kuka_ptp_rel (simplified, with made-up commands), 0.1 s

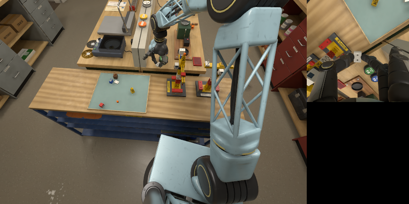R joints -22 36 14 95 -10 49 -24, 661 377 1045, 2 2 -100, 45 90 3, 19, tips 0 -23 176, 30 102 174, 0 19 178, -30 95 176. Torso joints 564. Base. Camera 3 221 1698, 47 13 -87, 28 -96 0

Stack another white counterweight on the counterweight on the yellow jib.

PTP_REL {A1 -0.40, A2 -1.33, A3 -1.63, A4 0.13, A5 1.35, A6 0.82, A7 5.34}
GRIP(4.1)
